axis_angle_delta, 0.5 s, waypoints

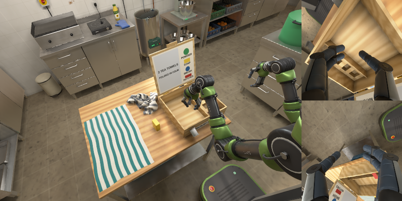R 494 -303 207, 21 0 -98, -88 44 -19, 55, tips 0 -37 146, 12 36 147, -12 36 147. L 555 143 165, -8 -8 -99, 78 62 -11, 34, tips 0 26 145, 12 -25 146, -12 -25 146. Base. Camera 115 576 952, 61 -22 -76, -45 -88 -11

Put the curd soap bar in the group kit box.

right position: 0.0 0.0 0.0; gripper: 5.6; thumb: 0.0 0.0 0.0; index: 0.0 0.1 0.0; middle: 0.0 0.1 0.0
left position: 4.3 16.8 -0.4; rotation: 0.11 -0.05 0.99 39.7; gripper: 3.4; thumb: 0.0 -0.1 0.0; index: 0.0 0.0 0.0; middle: 0.0 0.0 0.0
base: 0.0 0.0 0.0
